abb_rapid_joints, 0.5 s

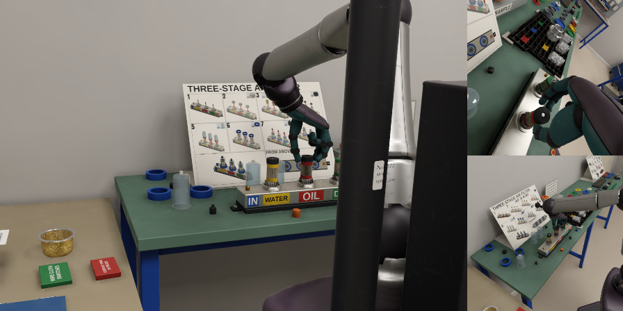R joints 25 24 27 87 -47 81 109, 522 -150 120, 0 1 -100, -12 -99 -1, 34, tips 15 23 124, 24 72 125, 7 72 125, -10 40 65, -21 39 58. Torso joints 585. Base. Camera -508 519 409, 88 -41 -23, -41 -91 2
MoveAbsJ [24.9,23.9,27.0,87.3,-47.3,81.4,109.3], vmax, fine, tool0;
g_MoveTo 33.9;
Set_thumb [14.7,22.6,124.0];
Set_index [24.2,71.5,124.9];
Set_middle [6.5,71.5,124.8];
Set_ring [-10.1,40.2,64.6];
Set_little [-21.3,39.4,58.0];
Set_torso [584.5];
Set_base [0.0,0.0,0.0];

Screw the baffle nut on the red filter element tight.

MoveAbsJ [47.5,10.0,36.0,104.9,-32.0,35.8,41.4], vmax, fine, tool0;
g_MoveTo 34.1;
Set_thumb [14.6,22.8,124.0];
Set_index [24.6,71.5,124.9];
Set_middle [6.5,71.4,124.8];
Set_ring [-10.1,40.0,66.2];
Set_little [-21.5,39.5,59.1];
Set_base [0.1,-0.2,0.0];
